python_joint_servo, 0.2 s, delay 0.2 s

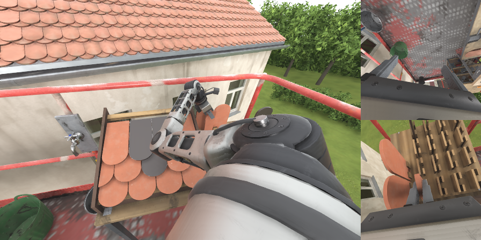R joints 53 3 66 91 -78 -89 -132, 281 -608 207, -38 -42 -82, -74 67 0, 10. L joints 12 109 6 120 94 -88 49, 365 425 402, 29 25 -93, -36 92 14, 110. Torso joints 473. Base. Head -53 37. Camera 92 -70 592, 48 -64 -61, -80 -60 0
right.servo_j([0.922, 0.050, 1.159, 1.597, -1.356, -1.551, -2.298])
right.gripper.move(0.010)
left.servo_j([0.202, 1.897, 0.105, 2.098, 1.641, -1.539, 0.863])
left.gripper.move(0.110)
torso.move(0.473)
base.move(0.000, 0.000, 0.000)
head.move(-0.929, 0.651)

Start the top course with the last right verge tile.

right.servo_j([1.047, 0.072, 1.056, 1.703, -1.448, -1.645, -2.428])
right.gripper.move(0.000)
left.servo_j([0.206, 1.897, 0.104, 2.097, 1.642, -1.541, 0.860])
torso.move(0.472)
head.move(-0.926, 0.651)
